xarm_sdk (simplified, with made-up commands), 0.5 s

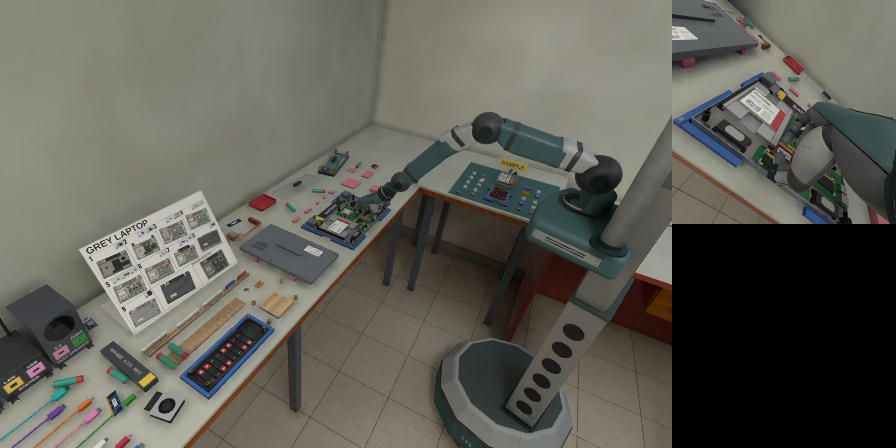R 704 261 856, 0 7 -100, 96 26 2, 8, tips 18 29 107, 18 61 108, 6 45 63. Base. Camera -104 1251 1737, 57 -58 -58, -69 -73 5
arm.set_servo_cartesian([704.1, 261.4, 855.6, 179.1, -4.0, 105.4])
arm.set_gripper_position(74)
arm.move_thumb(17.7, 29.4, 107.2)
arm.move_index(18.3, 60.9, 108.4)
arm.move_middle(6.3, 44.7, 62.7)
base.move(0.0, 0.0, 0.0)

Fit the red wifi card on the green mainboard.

arm.set_servo_cartesian([704.3, 260.0, 838.0, 179.1, -4.2, 104.9])
arm.set_gripper_position(0)
arm.move_thumb(16.1, 32.5, 104.9)
arm.move_index(19.5, 52.9, 104.4)
arm.move_middle(6.3, 44.2, 63.3)
